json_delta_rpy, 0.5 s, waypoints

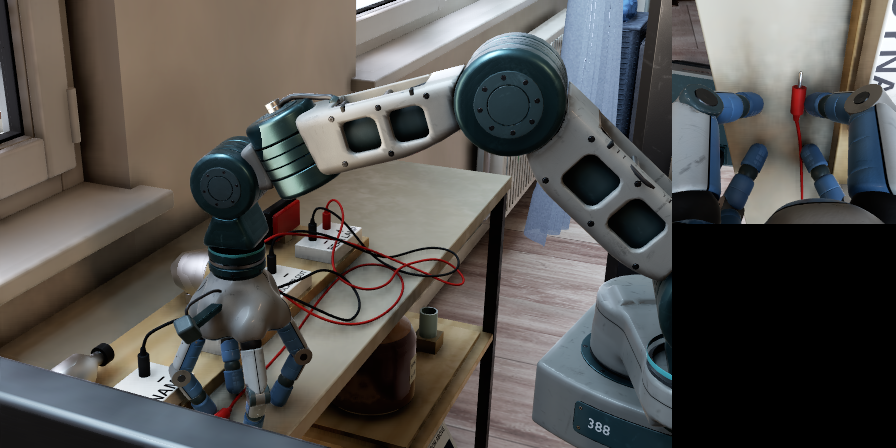R 367 -354 18, 0 0 -100, -58 -81 0, 60, tips 0 -40 157, 40 0 157, 0 39 157, -38 0 157. Base. Camera 1024 228 576, -76 -53 -37, -57 82 0

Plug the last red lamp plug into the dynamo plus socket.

{"arm": {"position": {"x": 5.2, "y": -1.5, "z": 0.0}, "rotation": {"roll": -0.1, "pitch": 0.0, "yaw": 0.0}, "grip": 0.26, "thumb": {"thumb_x": 0.0, "thumb_y": 9.8, "thumb_z": 0.0}, "index": {"index_x": -7.4, "index_y": 0.0, "index_z": -0.1}, "middle": {"middle_x": 0.0, "middle_y": -9.4, "middle_z": 0.0}, "ring": {"ring_x": 9.5, "ring_y": 0.0, "ring_z": 0.0}}, "base": {"forward": 0.1, "left": 0.0, "turn_left": 0.0}}
